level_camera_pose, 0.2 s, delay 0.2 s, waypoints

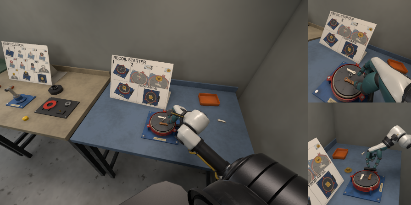R 80 571 427, -40 91 14, 12 -10 99, 8, tips 15 30 125, 15 63 125, 7 44 74, -10 40 66, -21 39 60. Base. Camera 690, 0 72 69, 100 0 0
R520643357460591514512490599008t500500500i500500500m500500500r500500500l500500500 B500500500

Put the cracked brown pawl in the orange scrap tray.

R519645355449585511518498598009i500501500m500500499
